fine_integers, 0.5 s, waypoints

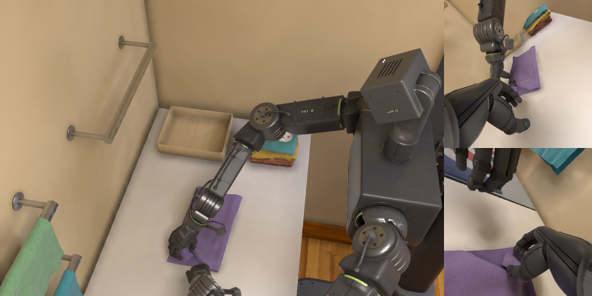R 553 79 826, 0 0 -100, 72 70 0, 26, tips 12 20 104, 18 59 105, 3 59 105, -11 59 102, -24 61 92. L 465 194 883, 2 -4 -100, -41 91 -5, 32, tips 12 -17 104, 17 -61 105, 4 -62 105, -10 -62 102, -23 -63 92. Base. Camera 302 765 2121, 13 -65 -75, -98 -20 0
55276,7852,82642,-12251,-28911,-42,2647,1246,1988,10429,1771,5861,10508,348,5929,10509,-1073,5919,10233,-2352,6105,9160,46483,19448,88254,-6521,30646,-743,3184,1211,-1714,10438,1722,-6141,10498,357,-6176,10540,-1020,-6153,10229,-2324,-6317,9206,0,0,0

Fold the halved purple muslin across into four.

55280,7991,81705,-12261,-28920,-46,2625,1284,2027,10399,1769,5878,10511,347,5863,10462,-1076,5883,10236,-2347,6090,9160,46481,19442,88253,-6520,30648,-747,3201,1223,-1700,10440,1721,-6147,10496,359,-6182,10537,-1018,-6159,10225,-2317,-6253,9200,-4,1,1
